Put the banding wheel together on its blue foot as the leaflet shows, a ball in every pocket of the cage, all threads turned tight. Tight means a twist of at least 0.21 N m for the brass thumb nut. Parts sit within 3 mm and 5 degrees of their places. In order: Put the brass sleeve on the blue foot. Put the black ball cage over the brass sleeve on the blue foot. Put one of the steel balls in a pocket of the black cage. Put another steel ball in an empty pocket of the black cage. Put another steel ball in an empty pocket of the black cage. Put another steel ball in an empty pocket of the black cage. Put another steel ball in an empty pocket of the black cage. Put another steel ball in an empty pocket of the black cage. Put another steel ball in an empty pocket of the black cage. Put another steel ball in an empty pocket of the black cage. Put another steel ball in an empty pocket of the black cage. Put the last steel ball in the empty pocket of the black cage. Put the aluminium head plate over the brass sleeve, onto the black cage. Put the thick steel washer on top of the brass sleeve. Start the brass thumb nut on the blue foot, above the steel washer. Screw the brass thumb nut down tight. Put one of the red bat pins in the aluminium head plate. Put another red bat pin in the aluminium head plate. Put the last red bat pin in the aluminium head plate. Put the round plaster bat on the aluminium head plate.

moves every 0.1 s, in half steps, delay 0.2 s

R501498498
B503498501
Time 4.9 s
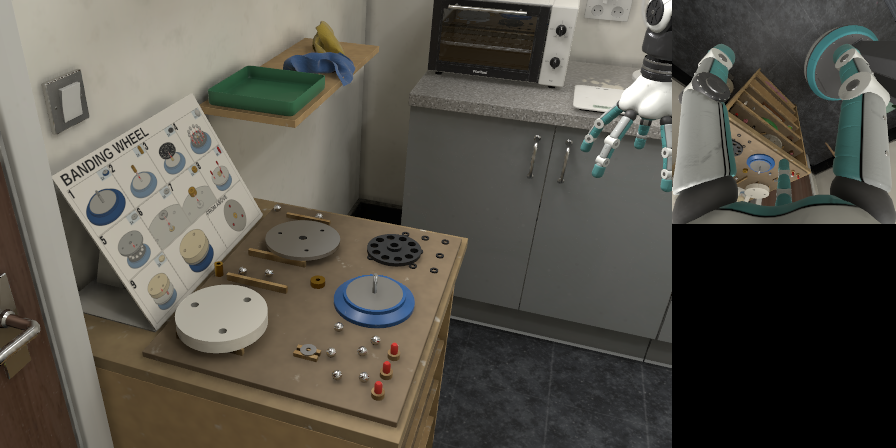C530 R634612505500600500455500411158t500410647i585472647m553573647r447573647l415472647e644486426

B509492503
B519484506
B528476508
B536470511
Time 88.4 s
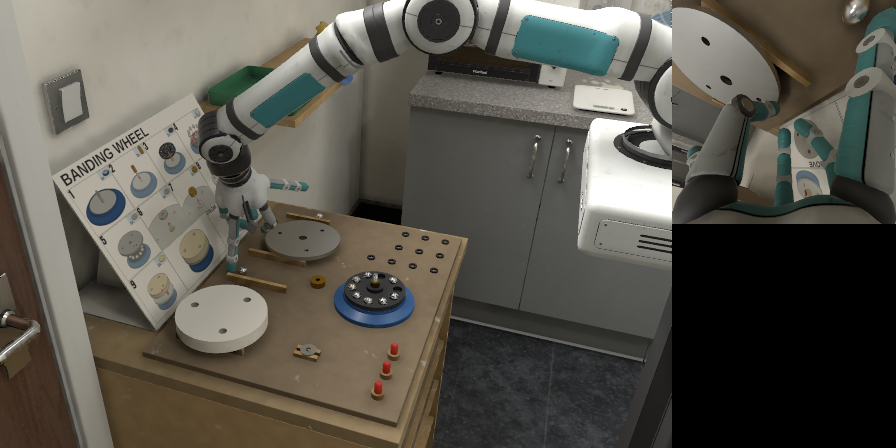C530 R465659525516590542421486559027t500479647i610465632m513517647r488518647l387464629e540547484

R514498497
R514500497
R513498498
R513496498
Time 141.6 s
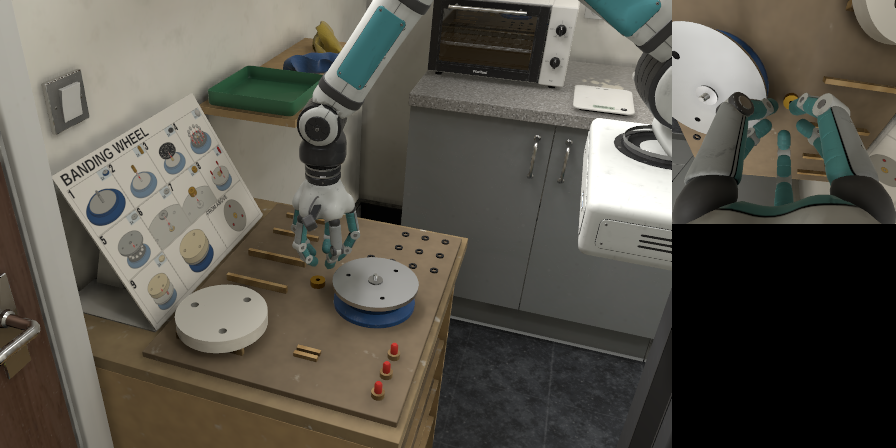C530 R497655492502600500458501591033t500475647i523493646m515520647r486520646l477492646e557509481

hold
R503498500
hold
hold
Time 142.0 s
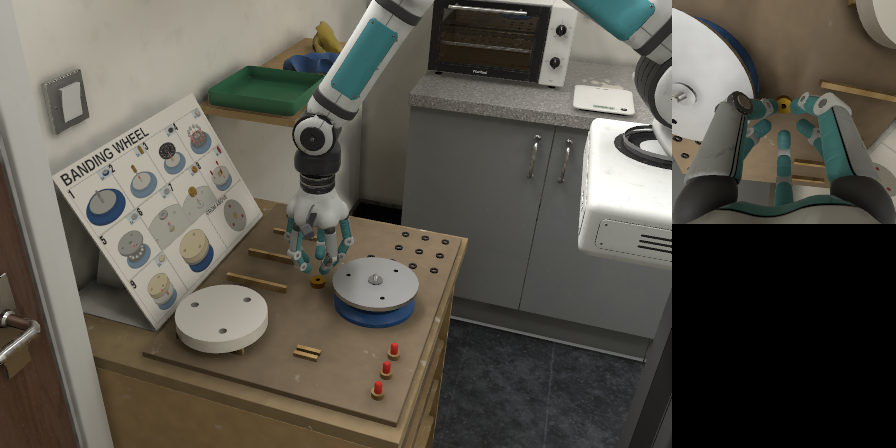C530 R496659493500600500454500589033t500475646i524492646m515520647r486520646l476492646e555513482

R503498500500490500500t500501500i499500500m498498499r500499500l501501500
R503498500500478500500t500504500i496501500m496495499r503496500l505502500
R501500501500470500500t500508500i493502500m494493500r505494500l508503500
R503500503499466501500t500510500i490503500m494492500r506492500l510503500
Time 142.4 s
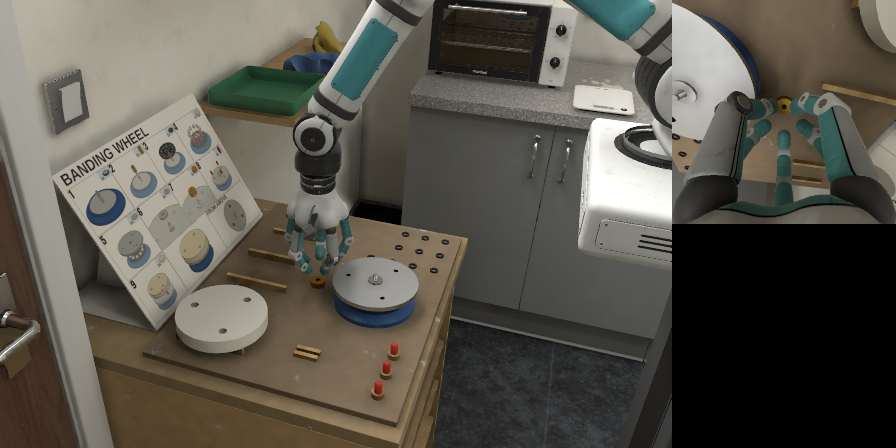C530 R496659492500600500447500585030t500477646i523493646m513518646r486519646l478493647e554513482

R504500501499466501500t500510500i490503500m497496500r503496500l505502500
R503500500500466500500t500504500i495502500m497496500r503496500l505502500
R501500501500466500500t500502500i497501500m499498500
R501500501500466500500t500503498i495502497m496495497r504495497l507502497
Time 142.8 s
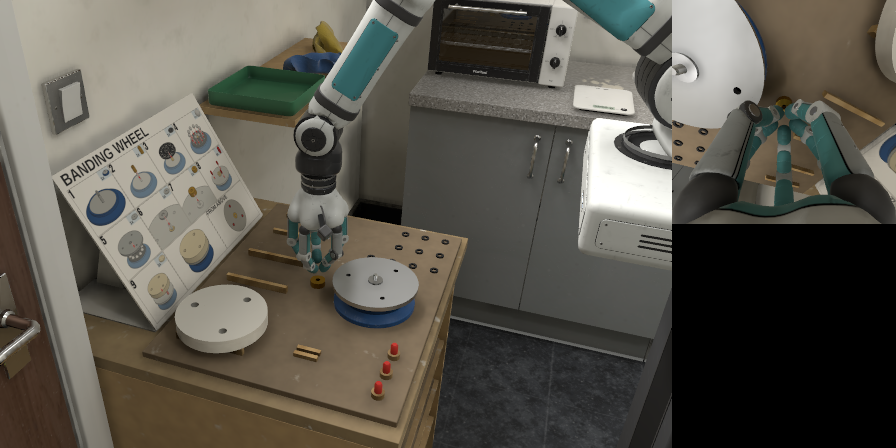C530 R496659493500600500429500571012t500487646i514495647m508512647r491513647l485495647e555513482

R501500501500466500500t500501501i498501500m499498500r501499500l502501500
R503500500500464500500t500501500i498501499m499498499r501498499l503501499
R504500501500464500500t500502499i495501498m497496498r502496498l505501498
R503500503501466501500t500501499i499500499m499499499r500499499l502500499
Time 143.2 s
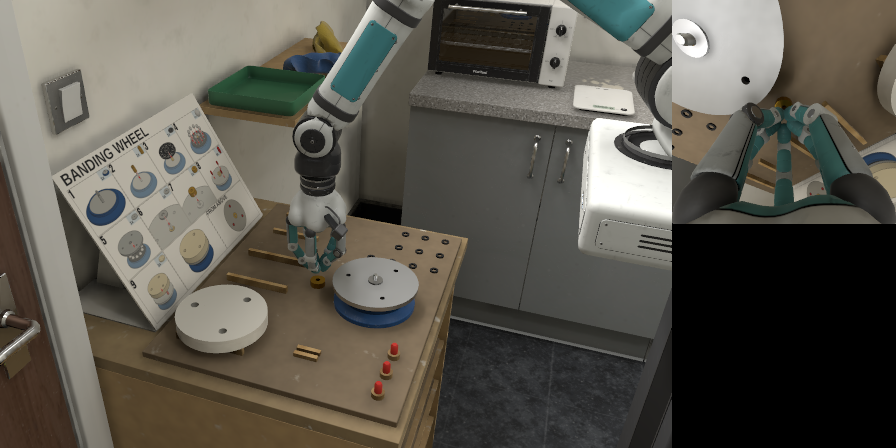C530 R496660493500600500411501546008t500488647i512496647m507510647r493510647l488496647e554514482

R501500501500466500500t500501500i499500500m500499500r501499500l501500500
R503500500500466500500m500500501
R501500501499466501500t500501500
R501500501499466501500m499499500r501499500
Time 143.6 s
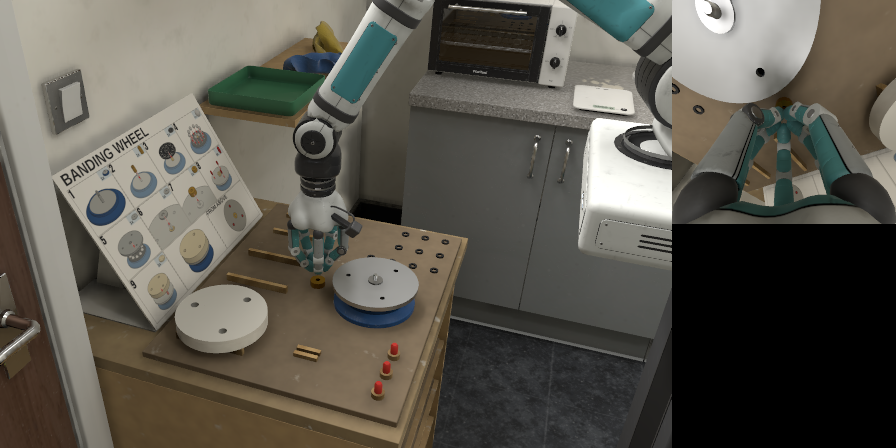C530 R496660493501600500403501525008t500488647i512496647m507509647r493510647l488496647e554514482

R501502501500466500500m499499499
R503504500500466500500
R503506500500470500500
R504508501500476500500
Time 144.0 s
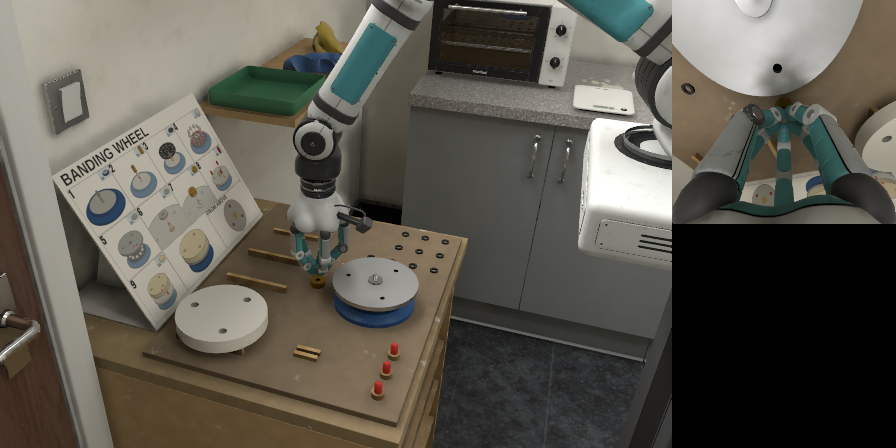C530 R496661493500600500400500498008t500488647i512496647m507509647r493510647l488496647e554514482

R503512503500486500500
R501516501
R503510500
hold
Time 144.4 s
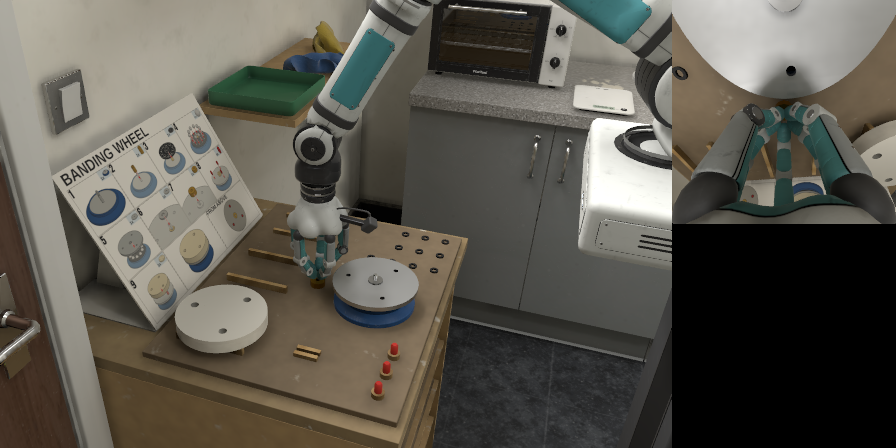C530 R496664493501600500401500484008t500488647i512496647m507510647r493510647l488496647e552517482

hold
hold
R501504501
R501510501
hold
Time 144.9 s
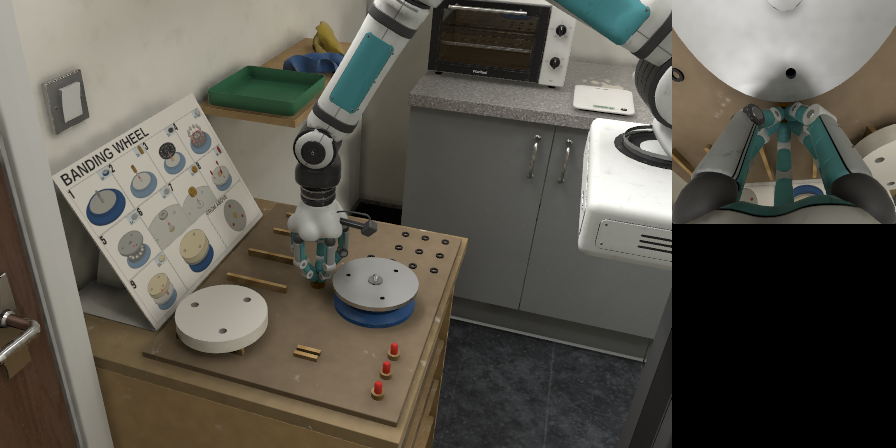C530 R496664492500600500401500484008t500488647i512496647m507510647r493510647l488496647e552517482

hold
R500502503
R496502504
R493502507
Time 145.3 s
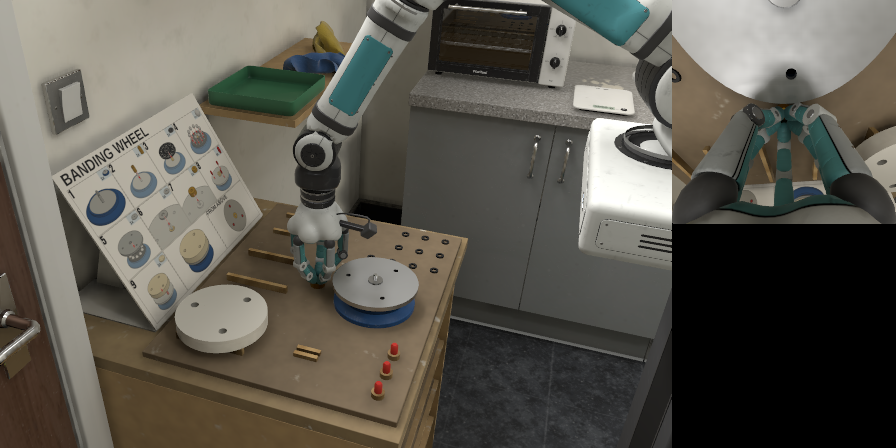C530 R496665493500600500401500484008t500488647i512496647m507509647r493510647l489496647e551518482

R493502507i498501499
R494502506
R492502506i497502499
R492502506
